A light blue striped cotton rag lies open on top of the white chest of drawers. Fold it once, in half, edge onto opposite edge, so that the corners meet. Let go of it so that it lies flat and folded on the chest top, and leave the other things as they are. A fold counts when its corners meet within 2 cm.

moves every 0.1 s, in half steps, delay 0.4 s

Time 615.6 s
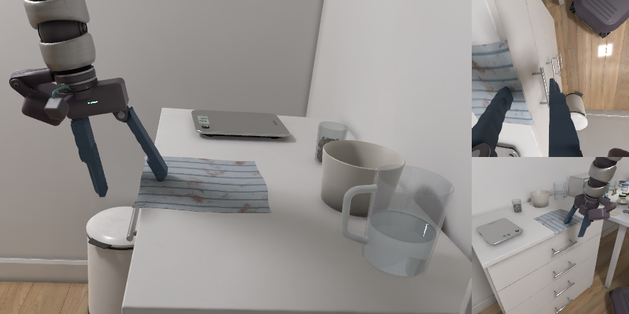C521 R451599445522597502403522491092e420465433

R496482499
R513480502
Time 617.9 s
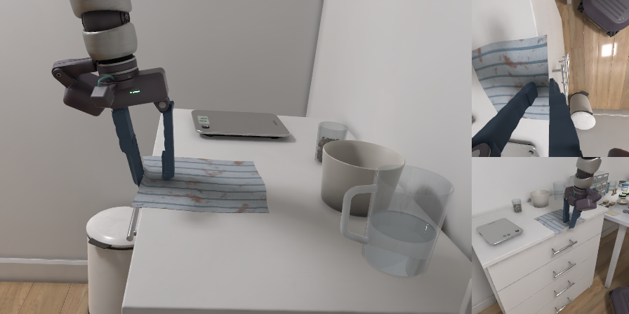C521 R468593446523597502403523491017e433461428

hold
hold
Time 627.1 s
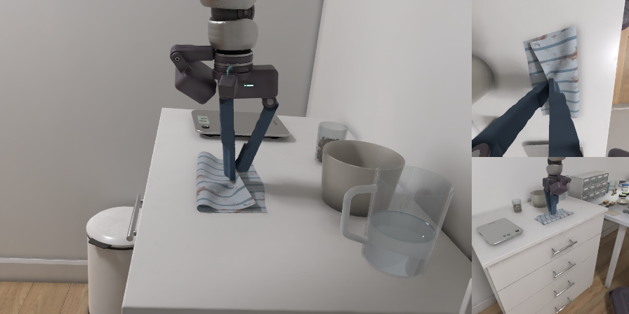C521 R509588449512599501401512492001e459476422

R497498498
hold
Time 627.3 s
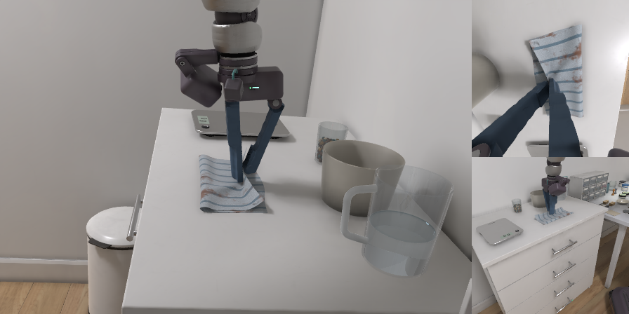C521 R512589450514599501401514492001e459478422

hold
hold
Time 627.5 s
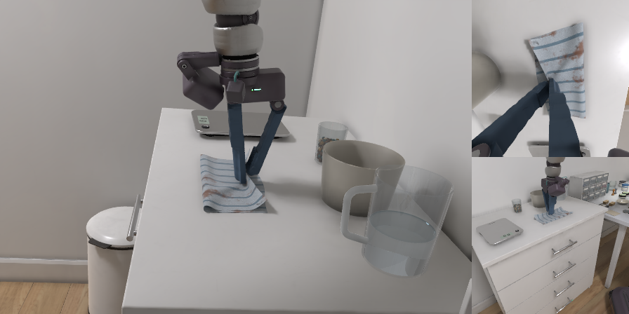C521 R512589450515599501401515492001e459479422

hold
hold
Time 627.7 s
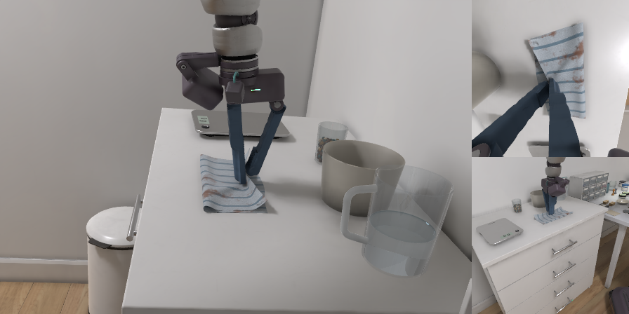C521 R512589450515599501401515492001e459478422

hold
hold
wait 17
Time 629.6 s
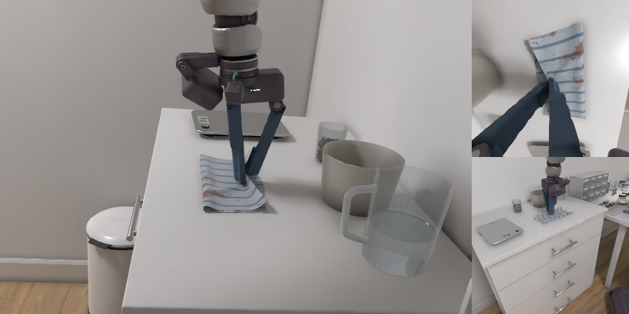C521 R512589450515599501401515492001e459478422

hold
hold
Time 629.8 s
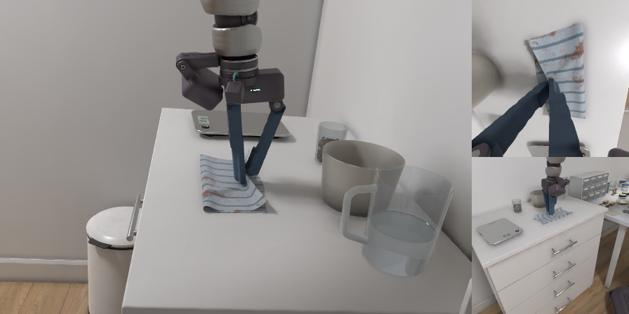C521 R512589450515599501401515492001e459478422

hold
R498496499500500500527
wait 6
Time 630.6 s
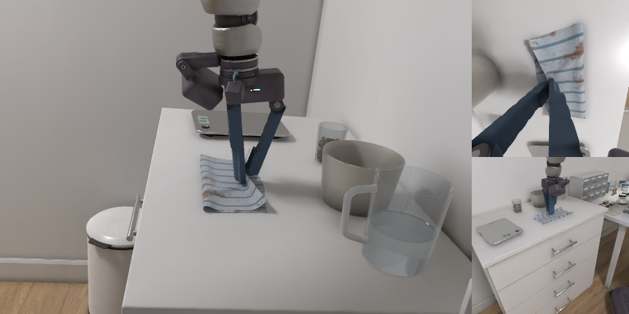C521 R512589450515599501401515492001e459478422

hold
R498496499500500500504
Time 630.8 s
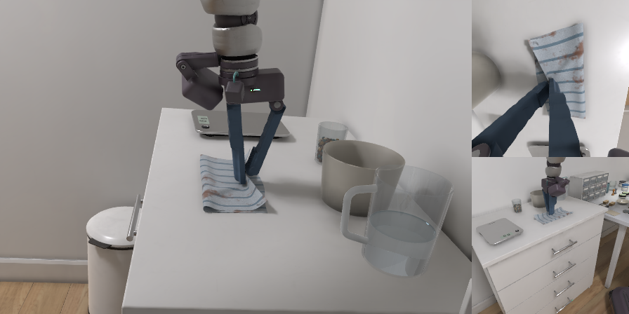C521 R512589450515599501401515492012e459478422

R501492498
R506486499500500500507
